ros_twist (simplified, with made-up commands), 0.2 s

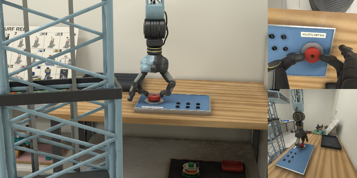R 432 -397 48, 0 0 -100, 34 94 0, 44, tips 0 -35 158, 30 95 176, 0 33 160, -30 96 176. Camera -1277 19 580, 94 -18 -28, -19 -98 -1

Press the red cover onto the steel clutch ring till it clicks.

twist: {linear: {x: 0.000, y: 0.000, z: -0.016}, angular: {x: 0.00, y: 0.00, z: 0.00}}
gripper: {position: 0.030}
thumb: {thumb_x: 0.000, thumb_y: 0.000, thumb_z: 0.000}
index: {index_x: 0.000, index_y: -0.001, index_z: 0.005}
middle: {middle_x: 0.000, middle_y: 0.000, middle_z: 0.000}
ring: {ring_x: 0.000, ring_y: 0.000, ring_z: 0.000}
